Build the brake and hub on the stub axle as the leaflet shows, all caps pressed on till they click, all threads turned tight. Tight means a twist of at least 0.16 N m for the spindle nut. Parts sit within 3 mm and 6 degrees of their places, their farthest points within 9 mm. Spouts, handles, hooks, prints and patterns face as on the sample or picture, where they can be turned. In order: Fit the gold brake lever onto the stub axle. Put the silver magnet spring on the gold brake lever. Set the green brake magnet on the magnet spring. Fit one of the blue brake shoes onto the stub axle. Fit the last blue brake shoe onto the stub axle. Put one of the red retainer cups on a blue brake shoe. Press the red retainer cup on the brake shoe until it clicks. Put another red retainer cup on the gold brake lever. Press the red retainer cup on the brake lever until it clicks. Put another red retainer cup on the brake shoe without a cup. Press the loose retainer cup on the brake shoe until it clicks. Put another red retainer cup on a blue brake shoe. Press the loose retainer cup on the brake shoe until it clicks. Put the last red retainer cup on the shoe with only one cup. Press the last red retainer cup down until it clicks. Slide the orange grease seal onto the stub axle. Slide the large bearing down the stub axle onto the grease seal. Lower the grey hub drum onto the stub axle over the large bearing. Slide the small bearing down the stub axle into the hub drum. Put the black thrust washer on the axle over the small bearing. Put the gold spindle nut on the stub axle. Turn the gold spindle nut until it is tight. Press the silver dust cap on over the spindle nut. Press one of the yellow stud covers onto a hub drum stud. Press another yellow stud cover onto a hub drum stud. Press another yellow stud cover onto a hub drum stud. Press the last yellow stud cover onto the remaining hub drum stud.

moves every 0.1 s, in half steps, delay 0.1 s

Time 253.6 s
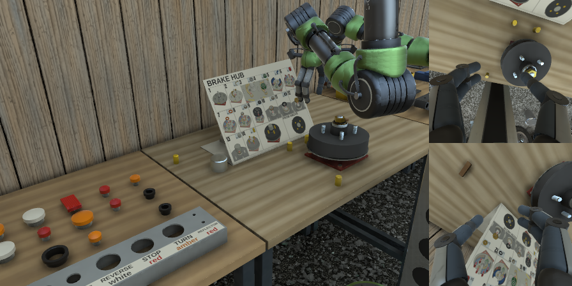C525 R603603598500600499499499400059t500461645i512538646m488537646e668566528 L566593532501600500563499577068t500543645i512458647m488458647e587563442

L354520471499436502500
L352528477499438502500
L353538483499438502500
L356544489498440503500
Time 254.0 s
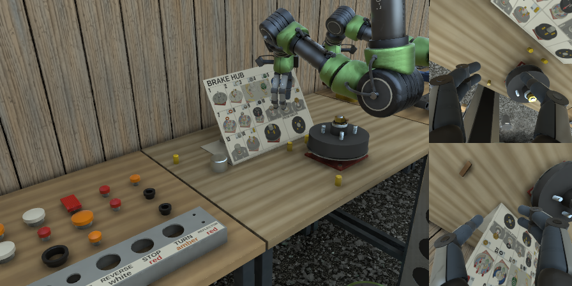C525 R602603598500600500499500400059t500461645i512538646m488537646e668566528 L544596528502600500534499594068t500543645i512458647m488458647e591564448

L359554496498442503500
L361560501499444502500
L366570507501446503500
L372580510501446503500
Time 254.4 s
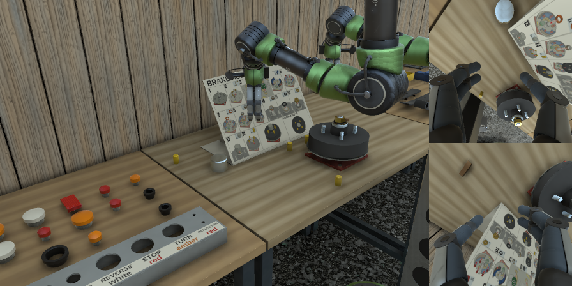C525 R602603598500600500499500400059t500461645i512538646m488537646e668566528 L522605527502600500504500600068t500543645i512458647m488458647e586565456

L381592514501450503500
L390602515499454502500
L408612516499462502500
L425618515501470503500
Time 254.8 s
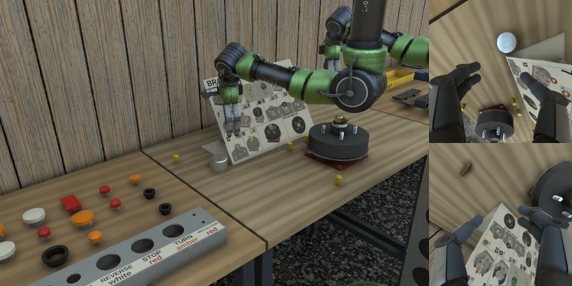C525 R602603598500600500499500400059t500461645i512538646m488537646e668566527 L504620529502600500479500598068t500543645i512458647m488458647e578566463

L450606512501480503500
L471584506
L487554502
hold
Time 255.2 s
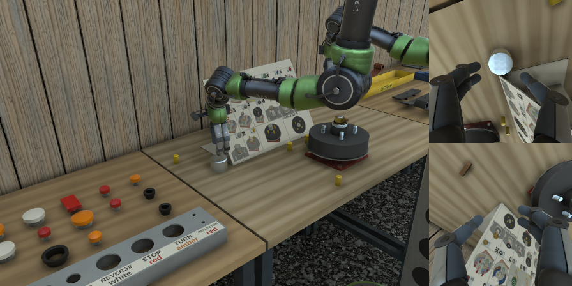C525 R602603598500600500499500400059t500461645i512538646m488537646e668566527 L498633531501600500471500596068t500543645i512458647m488458647e574566465

hold
L503502499
hold
hold
hold
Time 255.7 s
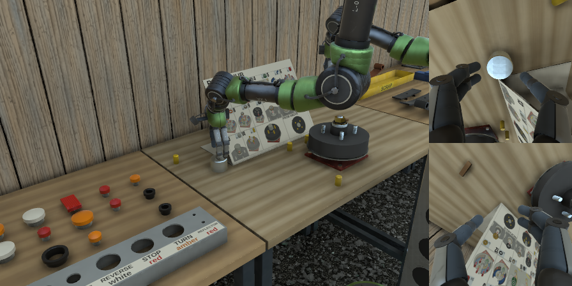C525 R602603598500600500499500400059t500461645i512538646m488537646e668566527 L498636531501600500470500596068t500543645i512458647m488458647e573565466

L501508498
L501520498
L501534498
L501542498
L501542498
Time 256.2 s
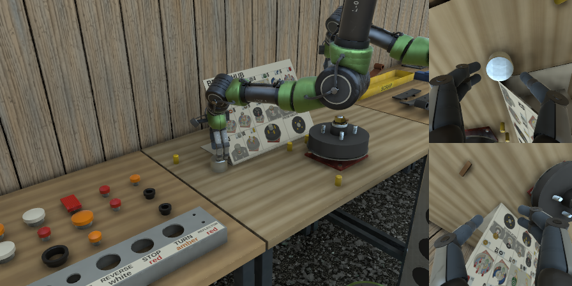C525 R602603598500600500499500400059t500461645i512538646m488537646e668566527 L498638531501600500471500596068t500543645i512458647m488458647e573565466

L503536499
L503524499
hold
hold
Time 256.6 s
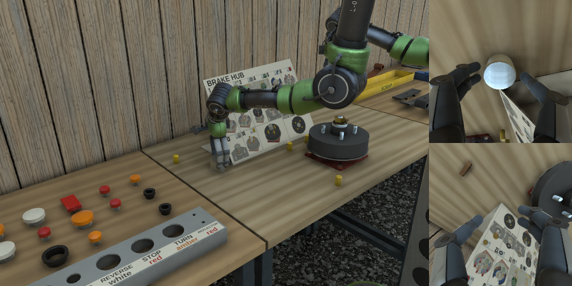C525 R602603598500600500499500400059t500461645i512538646m488537646e668566527 L498644531501600500470500596068t500543645i512458647m488458647e572565467

Lt500496500i500504500m500504500
Lt500495500i500505500m500505500
Lt500495500i500505500m500505500
Lt500495500i500505500m500505500
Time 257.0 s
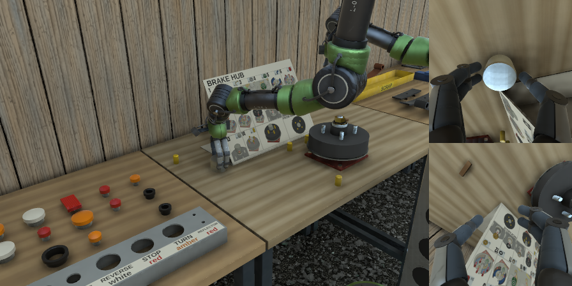C525 R602603598500600500499500400059t500461645i512538646m488537646e668566527 L498645531501600500470500596061t500539645i512462647m488462647e572565467

Lt500495500i500505500m500505500
Lt500495500i500505500m500505500
Lt500495500i500505500m500505500
Lt500500501i500501500m500501500
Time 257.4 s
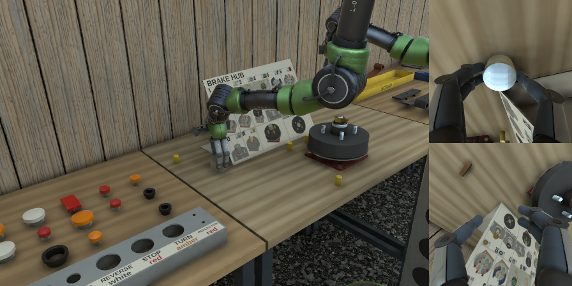C525 R602603598500600500499500400059t500461645i512538646m488537646e668566527 L498645531501600500470500596051t500535646i512467647m488467647e572565467

Lt500484496i500512497m500512497
Lt500468488i500524493m500524493
Lt500458479i500534488m500534488
Lt500460481
Lt500460481i500536487m500536487
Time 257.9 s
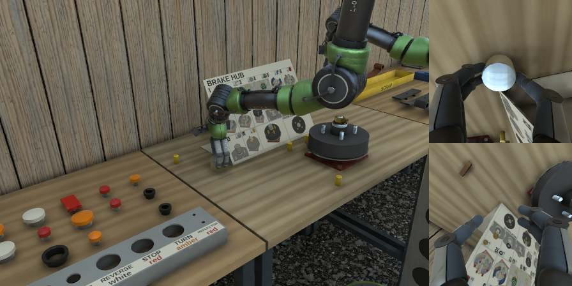C525 R602603598500600500499500400059t500461645i512538646m488537646e668566527 L498645531501600500470500596046t500530644i512468646m488467646e572565467

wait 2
L501480498
L501456498
L500416500
L507384500500502500500
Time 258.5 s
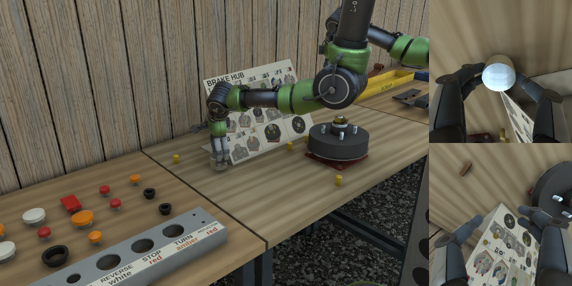C525 R602603598500600500499500400059t500461645i512538646m488537646e668566527 L498642531500600500471500596046t500530644i512468646m488467646e572565467

L528368503499508502500
L558370505499516502500
L588384510497526501500
L615402512498532499500
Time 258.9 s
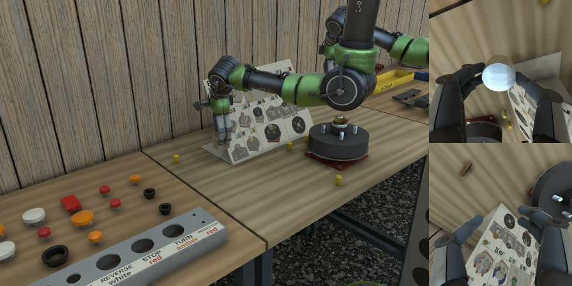C525 R602603598500600500499500400059t500461645i512538646m488537646e668566527 L504620532499600500477500597046t500530644i512468646m488467646e578566463

L630420514498538499500
L640434516498540499500
L647444517498544499500
L649452517498544499500
